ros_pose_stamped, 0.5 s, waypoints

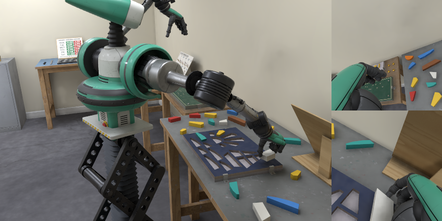R 434 -419 916, 10 26 -96, 96 -29 2, 36, tips 15 11 125, 15 81 125, 6 44 68, -10 41 60, -21 40 55. L 456 195 1358, 0 0 -100, -100 0 0, 96, tips 15 12 123, 21 -106 124, 4 -106 125, -13 -107 122, -28 -104 102. Base. Camera -585 -1166 1522, 54 78 -32, 81 -58 -5
right_pose: {position: {x: 0.4335, y: -0.4187, z: 0.9163}, orientation: {x: -0.796, y: -0.589, z: -0.117, w: 0.074}}
right_gripper: {position: 0.0365}
right_thumb: {thumb_x: 0.0154, thumb_y: 0.0109, thumb_z: 0.1247}
right_index: {index_x: 0.0152, index_y: 0.0812, index_z: 0.1251}
right_middle: {middle_x: 0.0063, middle_y: 0.0435, middle_z: 0.0676}
right_ring: {ring_x: -0.0098, ring_y: 0.0410, ring_z: 0.0600}
right_little: {little_x: -0.0214, little_y: 0.0401, little_z: 0.0547}
left_pose: {position: {x: 0.4562, y: 0.1948, z: 1.3584}, orientation: {x: 0.708, y: -0.707, z: 0.000, w: 0.001}}
left_gripper: {position: 0.0960}
left_thumb: {thumb_x: 0.0151, thumb_y: 0.0120, thumb_z: 0.1231}
left_index: {index_x: 0.0211, index_y: -0.1057, index_z: 0.1242}
left_middle: {middle_x: 0.0040, middle_y: -0.1062, middle_z: 0.1253}
left_ring: {ring_x: -0.0125, ring_y: -0.1069, ring_z: 0.1215}
left_little: {little_x: -0.0281, little_y: -0.1044, little_z: 0.1022}
base: {forward: 0.0000, left: 0.0000, turn_left: 0.000}

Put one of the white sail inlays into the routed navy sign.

right_pose: {position: {x: 0.4225, y: -0.3501, z: 0.9162}, orientation: {x: -0.592, y: -0.794, z: -0.090, w: 0.104}}
right_gripper: {position: 0.0215}
right_thumb: {thumb_x: 0.0157, thumb_y: 0.0165, thumb_z: 0.1246}
right_index: {index_x: 0.0159, index_y: 0.0767, index_z: 0.1256}
right_middle: {middle_x: 0.0063, middle_y: 0.0435, middle_z: 0.0675}
right_ring: {ring_x: -0.0098, ring_y: 0.0411, ring_z: 0.0597}
right_little: {little_x: -0.0211, little_y: 0.0401, little_z: 0.0547}
